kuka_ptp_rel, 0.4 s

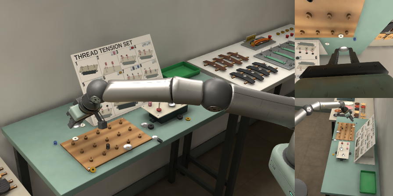R joints -3 69 -40 40 17 48 36, 833 -220 951, 39 -43 -81, 75 66 0, 33. Torso joints 516. Base. Camera 745 866 1685, -13 -85 -50, -99 13 4

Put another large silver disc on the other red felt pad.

PTP_REL {A1 -3.49, A2 -14.45, A3 1.20, A4 28.89, A5 2.27, A6 -15.20, A7 -13.41}
GRIP(28.3)
